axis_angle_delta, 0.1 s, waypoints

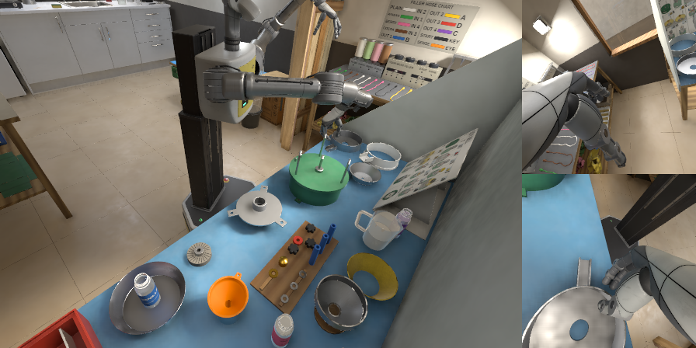R 552 126 825, 34 12 -93, -88 -31 -36, 28, tips 15 28 134, 26 73 135, 7 73 135, -11 43 71. L 385 555 1197, 0 0 -100, -100 0 0, 104, tips 9 10 133, 25 -112 135, 7 -113 135, -11 -113 131. Base. Camera 473 -1026 1464, -18 74 -65, 95 29 7

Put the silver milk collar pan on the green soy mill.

right position: 0.0 0.0 -1.4; rotation: -0.98 0.19 0.02 0.5; thumb: 0.0 0.0 0.0; index: 0.0 0.0 0.0; middle: 0.0 0.0 0.0; ring: -0.1 0.0 0.0
left position: 0.0 0.0 0.0; rotation: 0.60 -0.79 -0.10 0.1
base: 0.0 0.1 0.1
